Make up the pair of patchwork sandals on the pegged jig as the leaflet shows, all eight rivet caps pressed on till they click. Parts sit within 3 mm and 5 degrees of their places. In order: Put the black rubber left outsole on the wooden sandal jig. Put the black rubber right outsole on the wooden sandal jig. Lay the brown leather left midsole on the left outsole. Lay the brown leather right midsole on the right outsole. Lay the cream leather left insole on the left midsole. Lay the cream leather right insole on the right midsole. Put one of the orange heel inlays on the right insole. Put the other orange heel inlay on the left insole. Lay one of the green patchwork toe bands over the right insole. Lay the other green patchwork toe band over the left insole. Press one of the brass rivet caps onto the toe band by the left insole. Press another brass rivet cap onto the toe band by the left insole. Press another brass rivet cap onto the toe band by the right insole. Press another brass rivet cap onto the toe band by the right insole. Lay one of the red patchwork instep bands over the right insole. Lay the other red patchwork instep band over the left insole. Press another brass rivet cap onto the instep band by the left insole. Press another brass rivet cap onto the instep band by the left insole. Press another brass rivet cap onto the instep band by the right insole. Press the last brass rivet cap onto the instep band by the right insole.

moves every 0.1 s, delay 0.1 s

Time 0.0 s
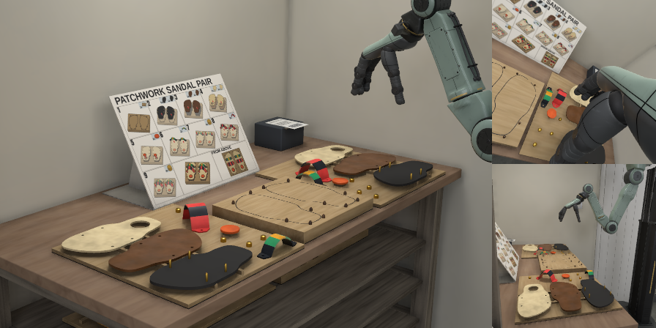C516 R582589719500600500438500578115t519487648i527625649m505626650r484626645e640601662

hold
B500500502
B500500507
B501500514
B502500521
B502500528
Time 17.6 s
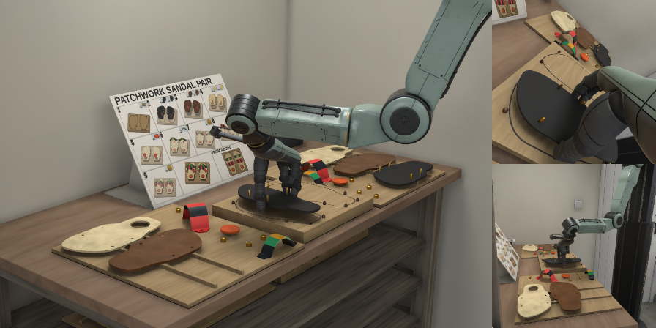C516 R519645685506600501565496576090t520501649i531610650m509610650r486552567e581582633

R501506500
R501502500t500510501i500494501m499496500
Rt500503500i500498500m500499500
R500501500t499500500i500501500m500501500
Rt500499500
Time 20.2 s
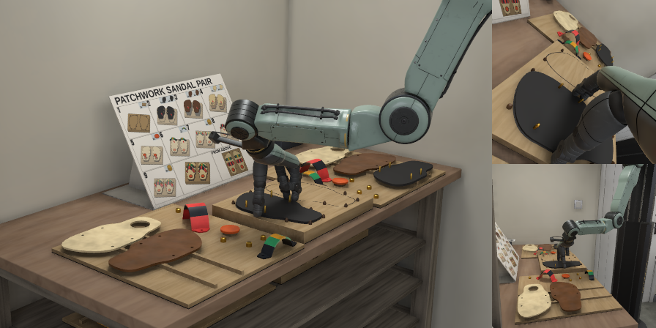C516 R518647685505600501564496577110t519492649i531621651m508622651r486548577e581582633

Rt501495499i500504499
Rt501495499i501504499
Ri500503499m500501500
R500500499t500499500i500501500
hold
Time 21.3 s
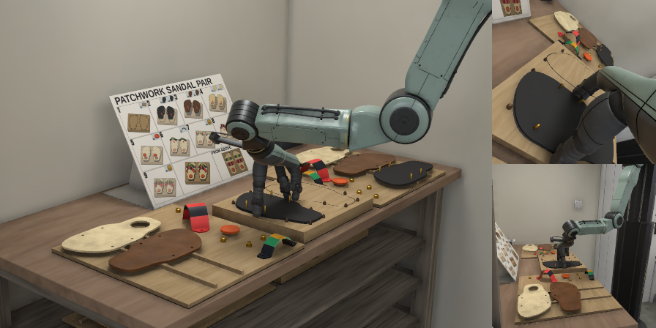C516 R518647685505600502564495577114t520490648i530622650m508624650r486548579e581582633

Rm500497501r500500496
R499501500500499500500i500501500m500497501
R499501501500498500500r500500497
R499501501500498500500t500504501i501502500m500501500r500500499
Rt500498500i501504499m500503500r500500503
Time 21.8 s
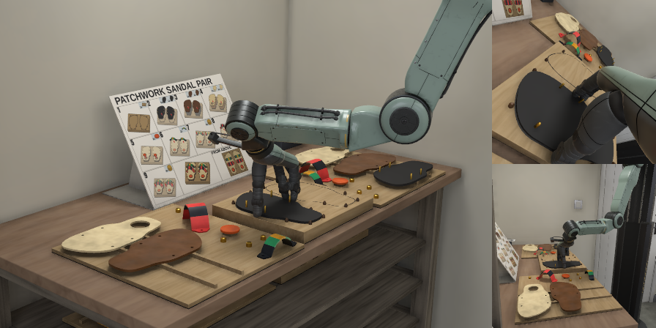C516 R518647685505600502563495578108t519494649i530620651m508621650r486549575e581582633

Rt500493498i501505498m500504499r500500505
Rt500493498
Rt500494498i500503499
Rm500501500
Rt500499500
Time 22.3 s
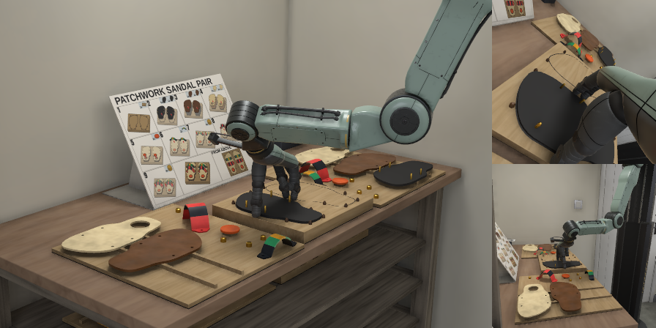C516 R518647685505600502562495578115t519487647i531625649m508625650r486549579e581582633

hold
hold
Rt501501500
hold
hold
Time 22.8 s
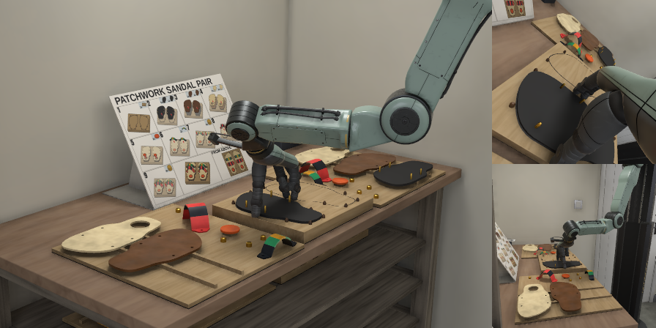C516 R518647685505600502562495578115t519486647i531626649m508626650r486549579e581582633

hold
hold
hold
hold
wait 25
R500493500
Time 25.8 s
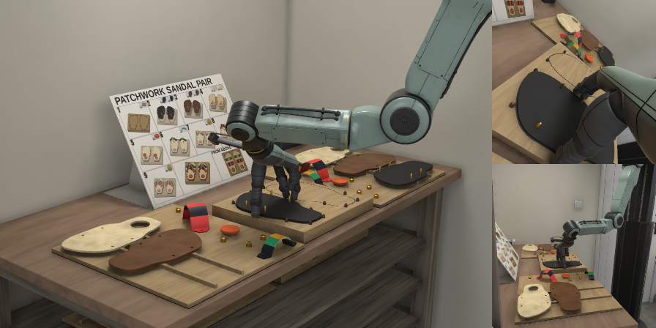C516 R518647685505600502562495578115t520487647i531626649m508626650r486549579e581582633

R502485501500499500500
R509480507499496500500
R517478514499492500500
R527485523499488500500
R535495529500484500500
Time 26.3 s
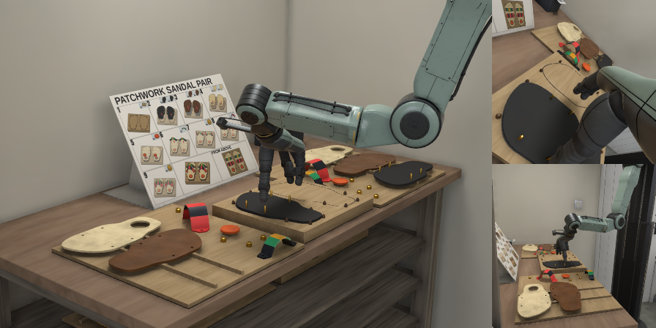C516 R523638690505600501554496584115t520487647i531626649m508626650r486549579e587584633

R538499532500483500500
R538499532500483500500
R537500532500482501500
R537500532500482501500
R538499531500483500500
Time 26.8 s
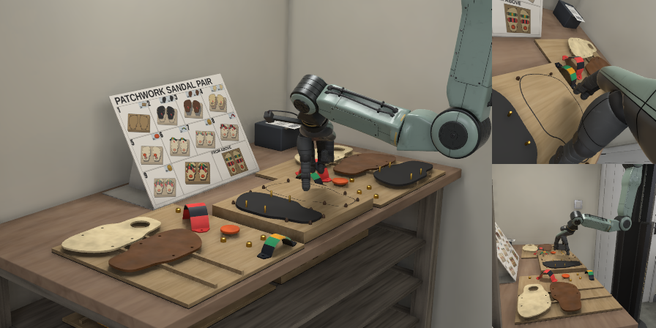C516 R544637707504600500524499597115t520487647i531626649m508626650r486549579e607588628

R537499530501483500500
R535500529501484501500
R533500529501485501500
R532500528501485500500
R533500528500485500500
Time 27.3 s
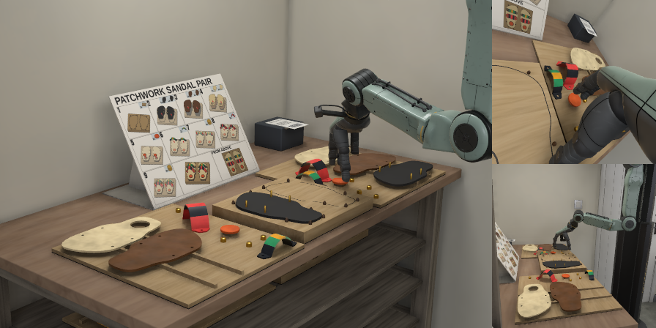C516 R564637723502600500492500600115t520487647i531626649m508626650r486549579e616588621

R533499529500485500500
R533499529501485500500
R534499529501484501500
R535499530500484500500
R536499530500484500500
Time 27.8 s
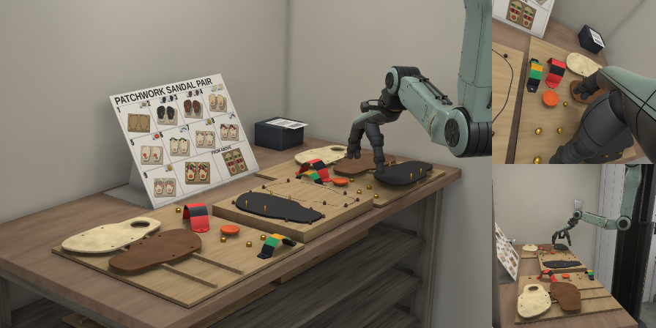C516 R583637738501600500462500593115t520487647i531626649m508626650r486549579e614588626

R537499531500483500500
R537499532500483500500
R537499532500483500500
R537500531500483500500
R532505527500485500500
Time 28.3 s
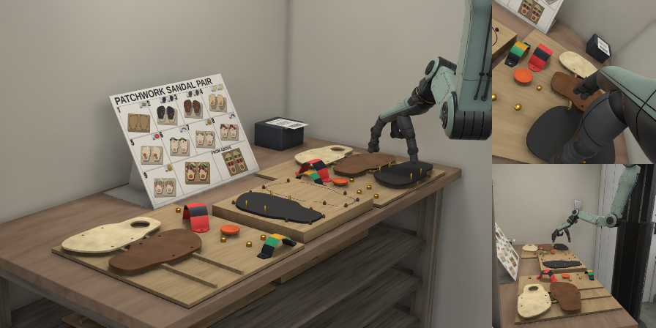C516 R604636755500600500434500575115t520487647i531626649m508626650r486549579e617585648

R525510521500488500500
R515513512
R505513504500498499500
R500509499
hold
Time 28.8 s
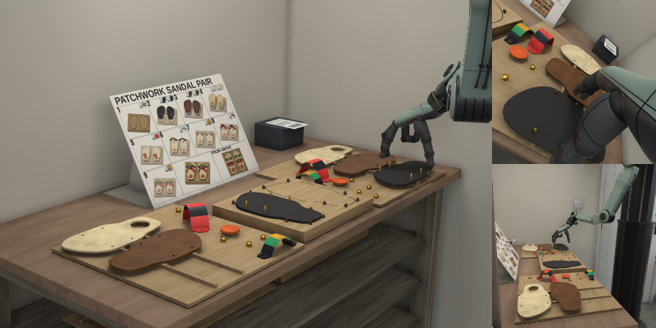C516 R613642763500600499423500564115t520487647i531626649m508626650r486549579e623580663

hold
hold
hold
hold
hold
hold
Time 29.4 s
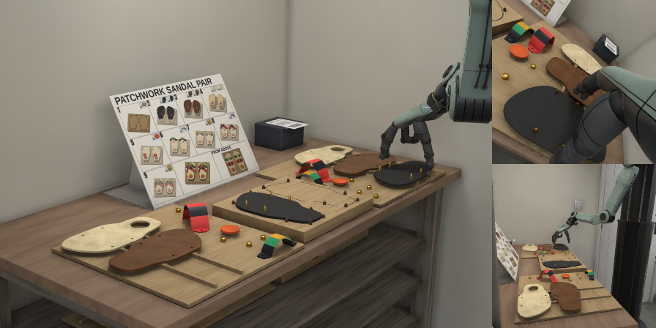C516 R613643763500600500424500564115t520487647i531626649m508626650r486549579e623580663

hold
hold
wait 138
R498506502
R497512503501500501500
R500513501
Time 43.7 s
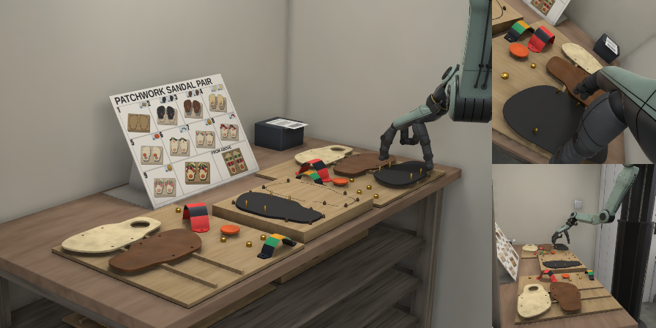C516 R612645763500600500423500564115t520487647i531626649m508626650r486549579e623580664

R504510497
R507505494
R508502493
R506500495
R502500498
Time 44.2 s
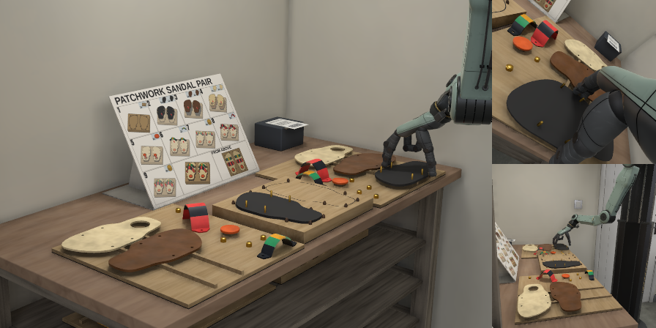C516 R615648761499600501424499564115t520487647i531626649m508628649r486549579e623580662

R499500502m500497500
R498500505
R498500506
R497500505
Rm500501500
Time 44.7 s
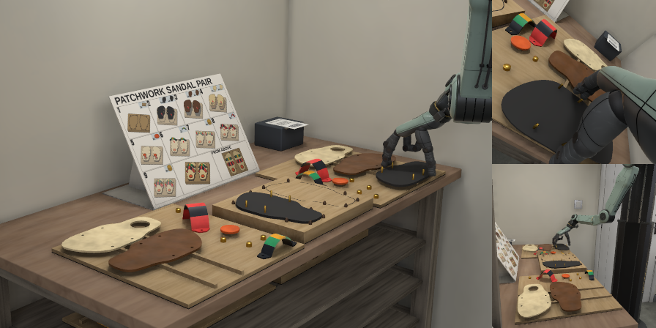C516 R615648763500600500424499564115t520487647i531626649m508625649r486549579e624580664

hold
hold
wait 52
R499504502500501500500
R498508503
R499509501500501500500
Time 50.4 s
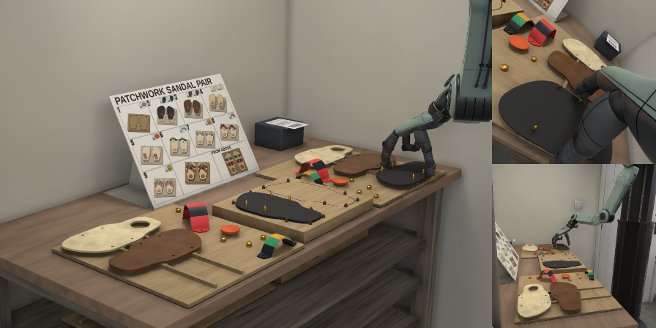C516 R614649764500600501424499565115t520487647i531626649m508626649r486549579e624579665

R500509500
R500506499
hold
Rt500502501i500498501m500500501
Rt500507502i500496501m500497500
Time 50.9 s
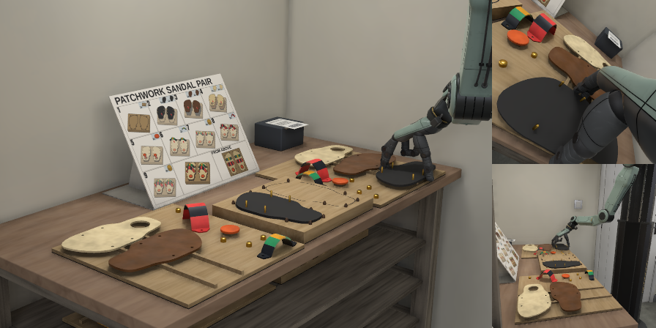C516 R614652764499600501425499566115t520486647i531627649m508626649r486549579e624579665

Rm500494500
R500501500i500499500m500495500
Rt500509502i500499500m500499500
Rt500515503i500497501m500497501r500500497
Rt500521504i500494502m500494501r500500496
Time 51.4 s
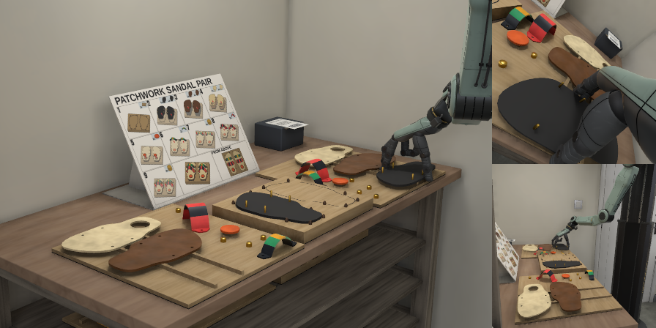C516 R614652764499600501425499566115t520489648i530624650m508622650r486549579e624579665

Rt500521504i500493502m500493501
Rt500520503i500492503m500492501r500500497
Rr500500497
Ri500492502m500492500r500500497
Rr500501497
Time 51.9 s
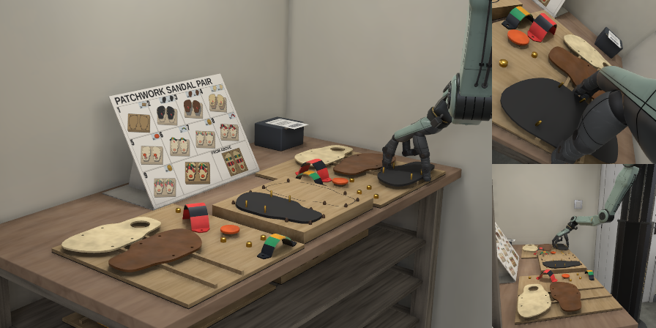C516 R614652764500600501425499566105t519496649i531621651m508619650r486549574e624579665

R499499500r500501497
R499493500
R498486499499501500500t501515501i500495501m500495500r500501497
R490481493500506500500
R482482486500512499500
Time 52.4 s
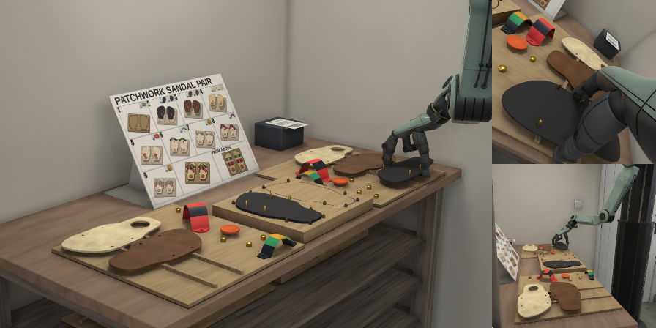C516 R613648764499600500426499567099t519499650i531617652m508616650r486550569e623580664

R475488481499516499500i499495501m499495501r500501498
R471493479500518500500t501514501m499494501
R471497478500518500500
R472498479500518499500
R471497479500518499500
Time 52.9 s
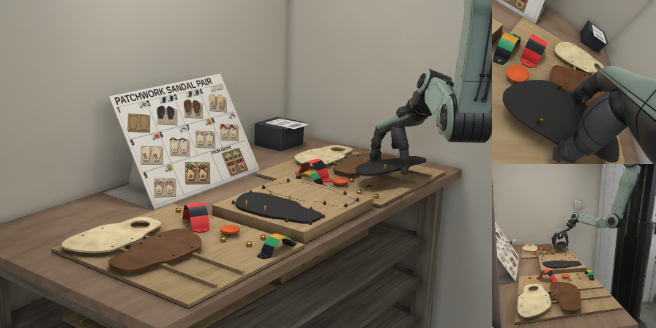C516 R598644753501600500451500587095t519500650i530616652m508614651r486551567e616586645

R470497478499518500500
R470498479499519500500
R471498479500519500500
R471497479500518500500
R471497478500518499500
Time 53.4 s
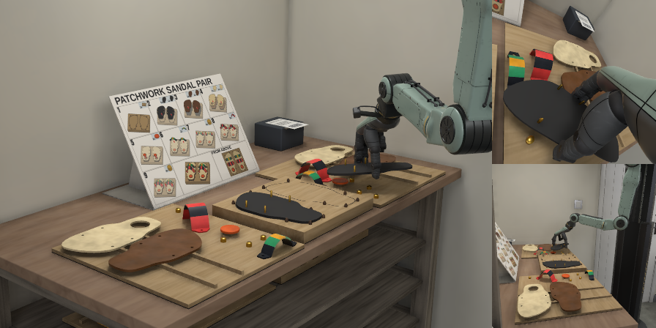C516 R582642742502600499486501599094t519501650i530615652m508614651r486551567e613588631

R471497479500518499500
R471497479500518500500
R471497479500519500500
R471498479499519500500
R471498479499518499500
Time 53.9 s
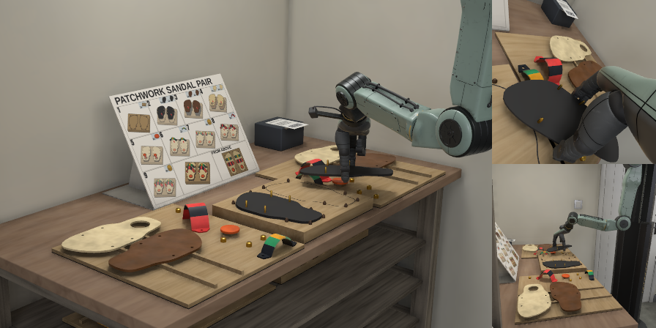C516 R565641730503600499522500598094t519501650i530615652m508613651r486551567e611588629

R470497479499518499500
R470497478499518499500
R471497479499518499500
R473498481499517500500
R477500484499515500500
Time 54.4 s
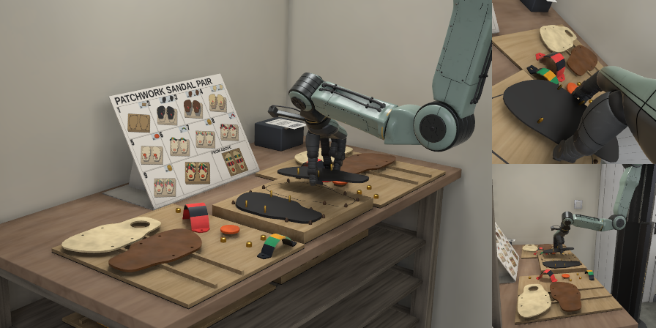C516 R549639719504600499554498584094t519501650i530615652m508613651r486551567e601587635

R485505489498510500500
R492509494498505500500
R497506498499502500500
Rt500513501i501497500
hold
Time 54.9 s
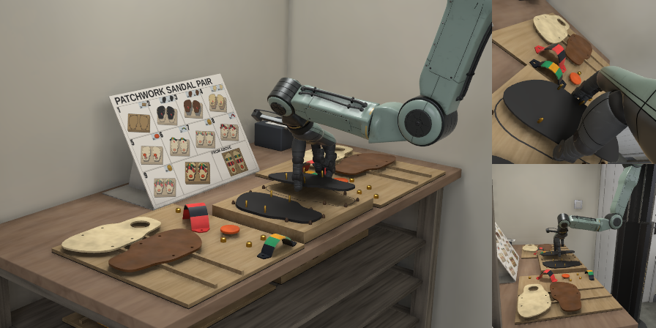C516 R543642714504600498565499576094t520501650i530615652m508613651r486551567e593585639

R500500500
hold
R500502499501500500500
R500504499503500501500
R500506499504500501500
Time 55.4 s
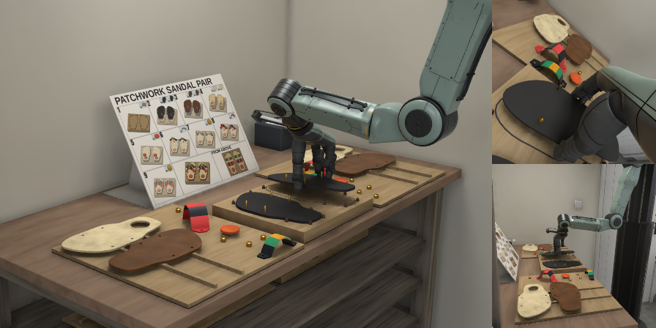C516 R543643714504600499565498576094t519501650i530615652m508613651r486551567e593585639

R500508499504500501500
R500510499503500501500
R500509499
R500504500
R500502500t501510501i500501500m500497500
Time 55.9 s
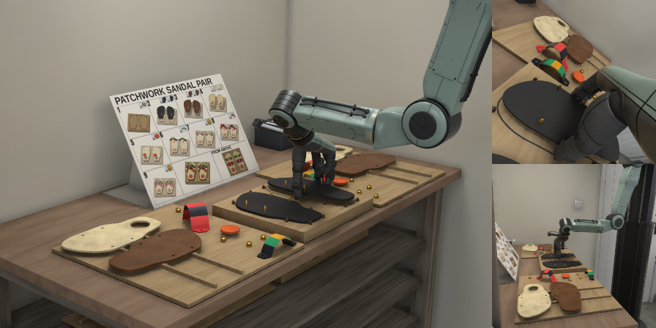C516 R543647714503600504565495576094t518501650i530615652m508613651r486551567e595586637

Rt501503500i500500501m500499500
Rt501500500i500501500m500501500
Rt500499500
Rt500499500i500501500
Rt501498500i500499500m500499500
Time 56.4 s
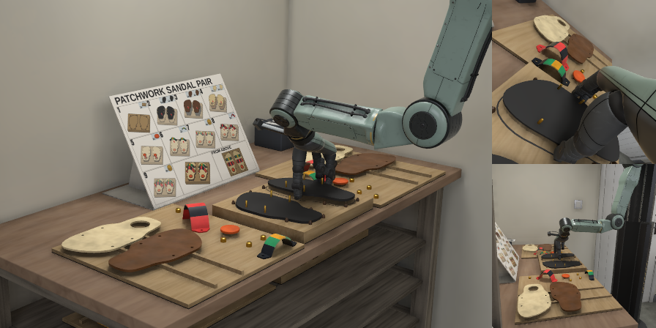C516 R543647714502600503565496576098t518500649i531618652m508616651r486551567e595586637

Rt501496500m500502500
Rt501491499i500501500m500509500r500499504
Rt501488498i500505499m500511499r500499506
Rt501488497i500507498m500508499r500499506
Rt501490496m500502499r500499507
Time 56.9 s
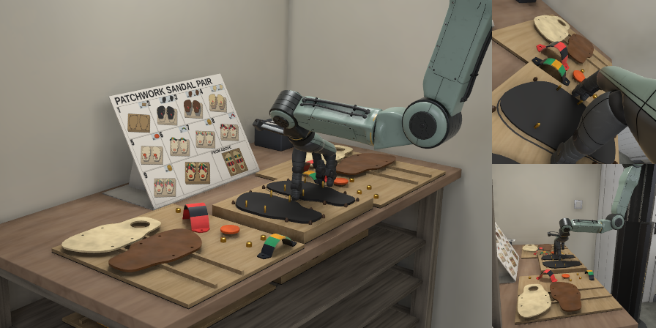C516 R543647714502600504565496576115t519489648i531621651m508626651r486550571e595586637

Rr500499506
Rt500500501r500499505
Rt500504502r500499503
Rt500505502i500502499
hold
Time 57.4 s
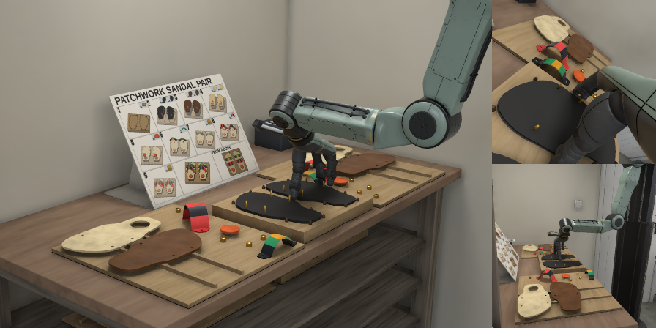C516 R543648714503600504565495576115t520485647i531623650m508626650r487548579e595586637

hold
Ri500504499
hold
Ri501505498
Ri501503499
R500499500t500503501i500499500m500498500
R500493500t500507501i500496500m500495500
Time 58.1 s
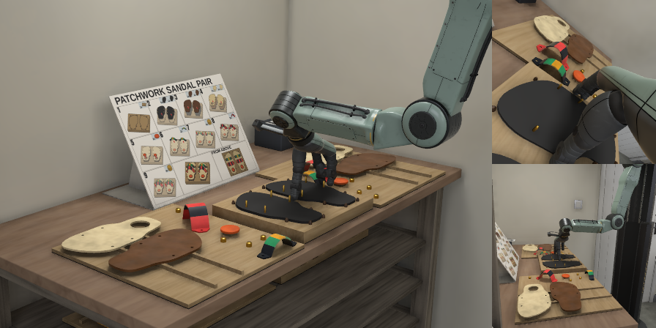C516 R543647714503600504565495576115t520487647i531623650m508626650r487548579e595586637

R501486501500499500500i500492500m500491500
R504480507500495500500i500499499m500490500
R507479513499490499500m500495500
R510485518499486499500i500500499m500497500
R512494521500483500500t500496500i500501500
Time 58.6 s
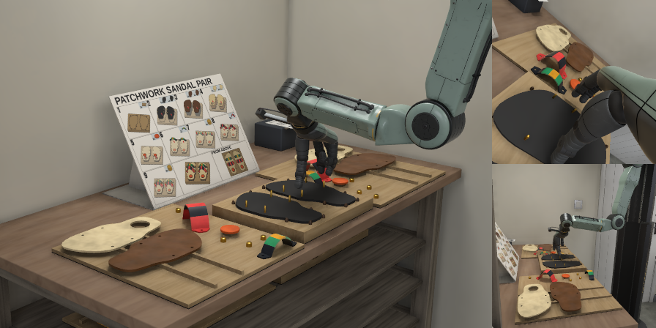C516 R544639717503600503559496581104t520494648i531618650m508615650r487548579e597586636

R512498522500482500500t500500501i500498500m500497500r500500499
R512499523500482500500t499498499m500499500r500500501
R512499523500482500500t500504500i500496500
R512499522500483500500t500504500r500500501
R512499522500483500500t500504500
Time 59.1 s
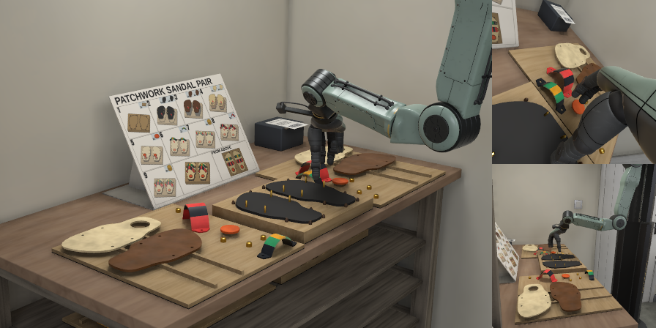C516 R551637729502600502528497596101t520494649i530615650m508613650r487548580e604587635

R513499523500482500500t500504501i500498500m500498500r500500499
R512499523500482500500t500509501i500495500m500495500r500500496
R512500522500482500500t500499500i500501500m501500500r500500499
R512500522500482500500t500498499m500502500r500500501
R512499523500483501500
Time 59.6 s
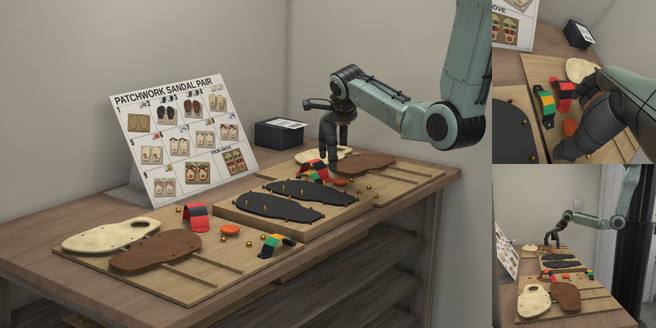C516 R558637742502600501493499600089t520502650i530611650m508610650r487548578e607587637

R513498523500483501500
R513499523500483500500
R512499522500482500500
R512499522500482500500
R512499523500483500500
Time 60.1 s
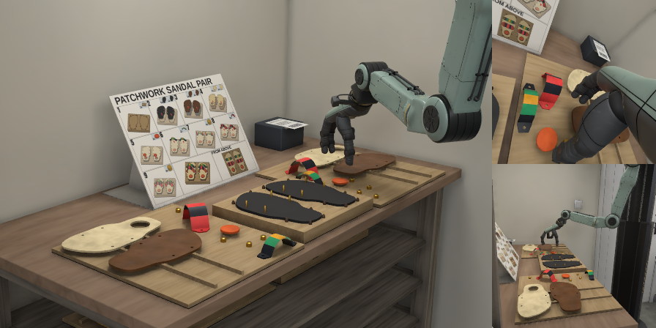C516 R565637754501600501460500592097t520498649i530614650m508613650r487548580e607586646

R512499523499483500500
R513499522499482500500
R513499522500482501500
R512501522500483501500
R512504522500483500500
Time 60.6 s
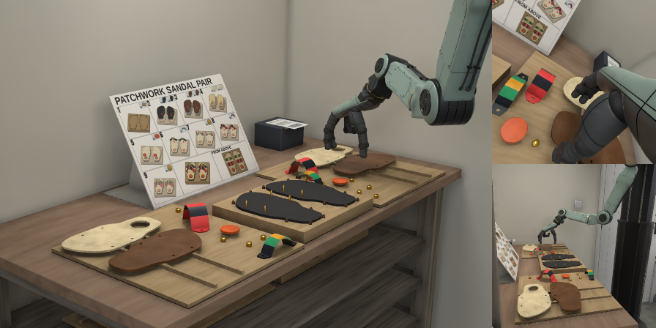C516 R572636767500600500431500572097t520498649i530614650m508613650r487548580e609580663

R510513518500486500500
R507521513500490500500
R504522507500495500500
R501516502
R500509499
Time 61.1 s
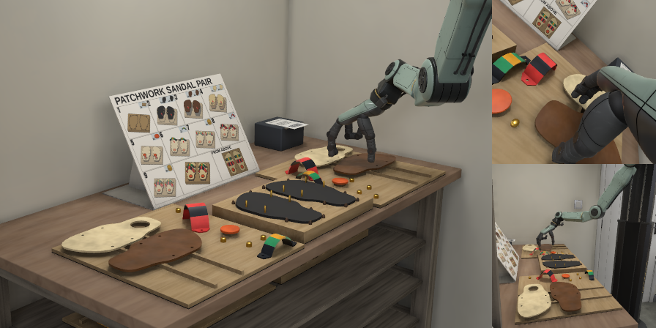C516 R577644775500600500416500555097t520498649i530614650m508614650r487548580e611572679

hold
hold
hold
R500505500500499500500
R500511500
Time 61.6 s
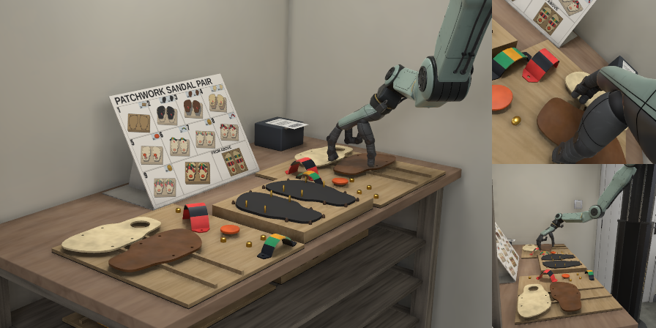C516 R577647775500600500417500555097t520498649i530614650m508614650r487548580e611572679

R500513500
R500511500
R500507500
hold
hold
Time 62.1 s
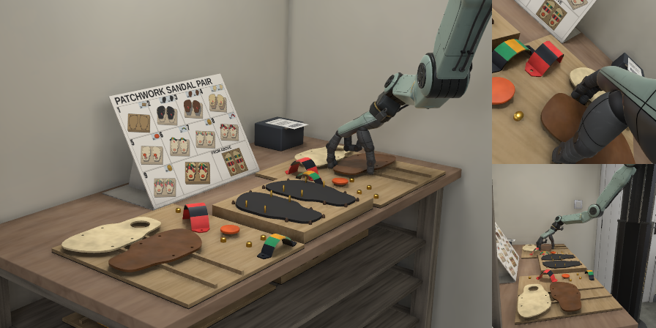C516 R577652775500600500416500554097t520498649i530614650m508614650r487548580e611570681

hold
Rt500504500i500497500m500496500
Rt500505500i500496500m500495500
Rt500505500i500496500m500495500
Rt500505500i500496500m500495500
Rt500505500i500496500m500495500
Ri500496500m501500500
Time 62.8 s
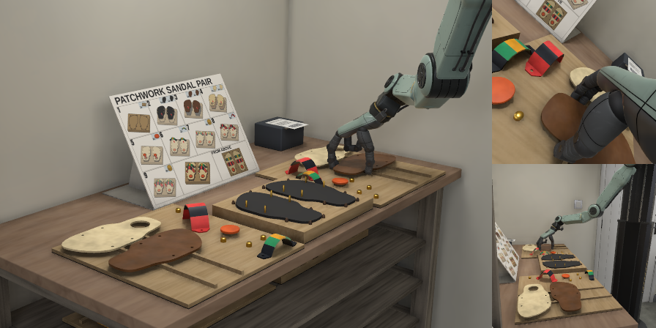C516 R577652775500600500416500554084t520505649i530608650m508608650r487548580e611570681

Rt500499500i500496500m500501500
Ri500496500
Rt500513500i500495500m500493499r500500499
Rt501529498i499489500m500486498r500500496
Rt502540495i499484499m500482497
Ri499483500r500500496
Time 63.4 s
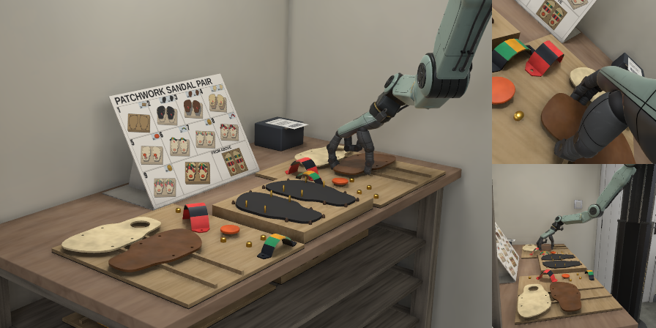C516 R577652775500600500416500554080t520507649i530605650m508607649r487548577e611570681

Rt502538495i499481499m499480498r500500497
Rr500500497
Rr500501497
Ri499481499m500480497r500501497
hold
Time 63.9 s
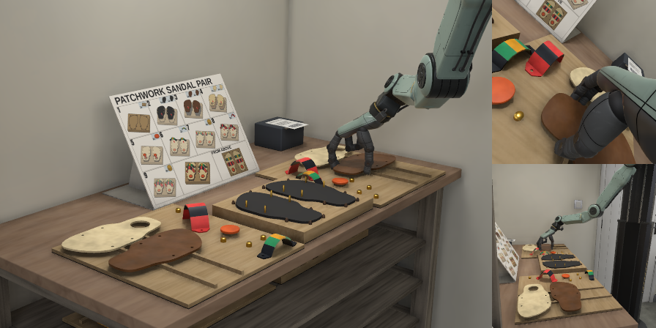C516 R577652775500600500416500554079t520508649i531605650m508606650r487549572e611570681

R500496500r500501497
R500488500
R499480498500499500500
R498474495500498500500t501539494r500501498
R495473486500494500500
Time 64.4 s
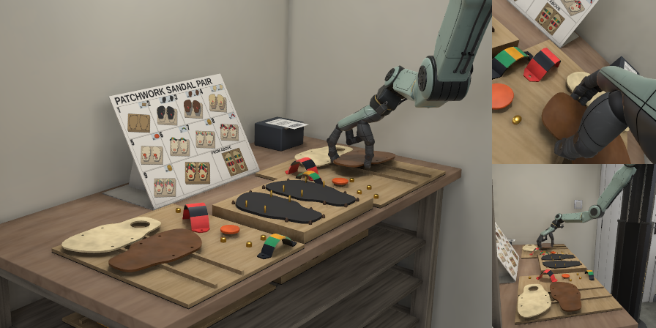C516 R577646775500600500416500554079t520507649i531605650m508606650r486550569e611572679

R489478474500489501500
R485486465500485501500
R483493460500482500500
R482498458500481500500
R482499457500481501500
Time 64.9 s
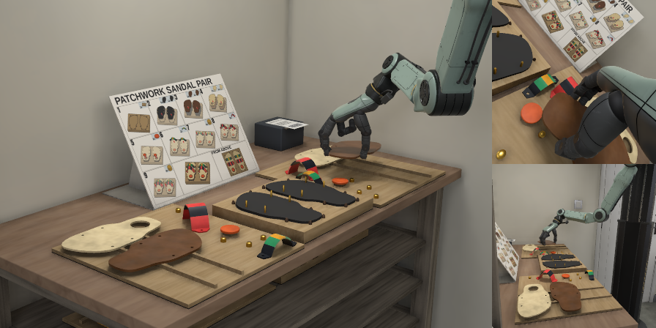C516 R569637758499600501405499530079t520508649i531605650m508606650r486551567e610578669

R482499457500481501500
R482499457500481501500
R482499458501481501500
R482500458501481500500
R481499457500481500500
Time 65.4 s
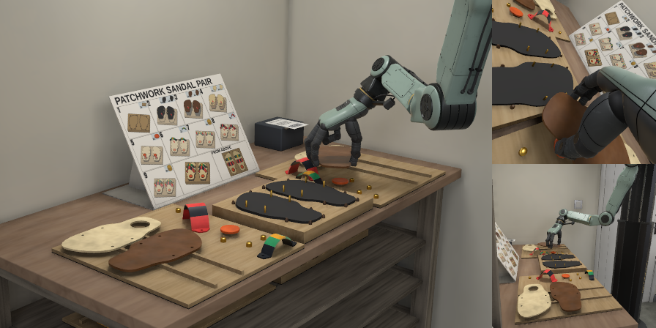C516 R559637735498600503400498495079t520508649i531605650m508606650r486551567e608583657

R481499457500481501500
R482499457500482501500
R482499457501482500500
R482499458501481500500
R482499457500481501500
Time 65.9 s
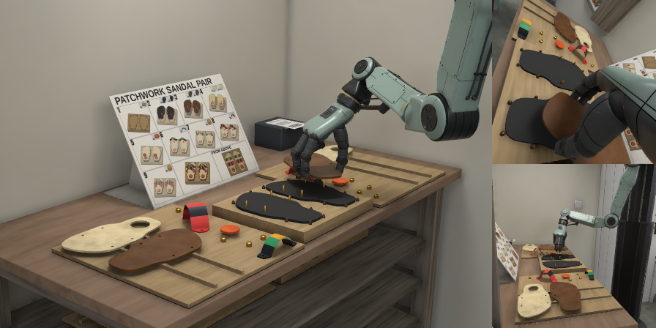C516 R548636711497600505408499460079t520508649i531605650m508606650r486551567e606585647

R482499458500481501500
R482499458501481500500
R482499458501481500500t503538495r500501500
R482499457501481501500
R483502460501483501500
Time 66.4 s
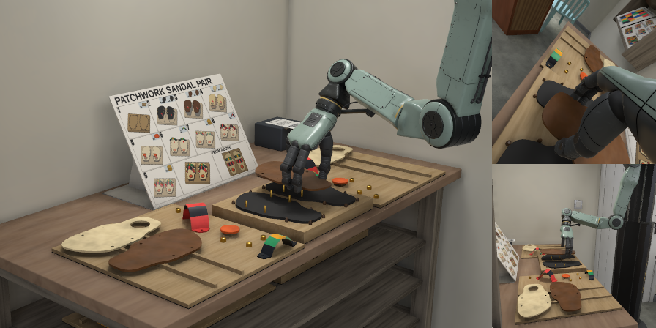C516 R538635688495600506429500430079t520508649i531605650m508606650r486552567e605587639

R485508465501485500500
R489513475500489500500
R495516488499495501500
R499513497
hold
